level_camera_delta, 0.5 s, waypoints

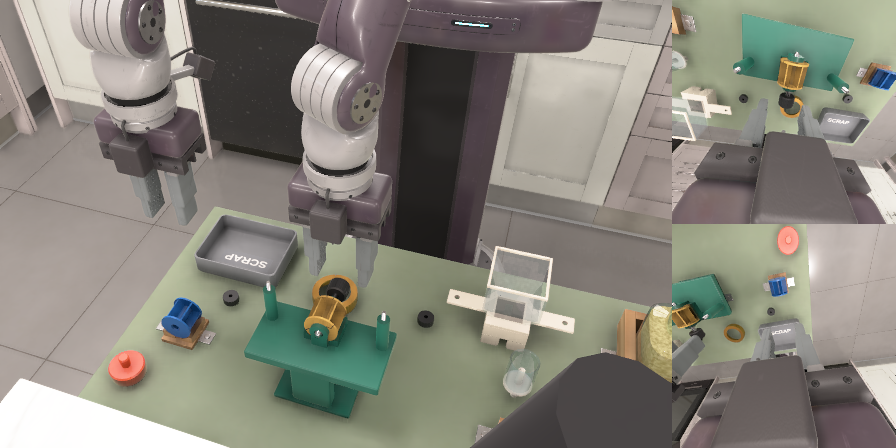R -192 466 524, 1 100 0, -95 0 32, 32. L 0 510 472, 1 100 -1, -94 1 33, 45. Base. Camera 647, -1 69 73, 100 1 0

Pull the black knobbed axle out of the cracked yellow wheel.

R500500500 L496537500500500501500 B500500500
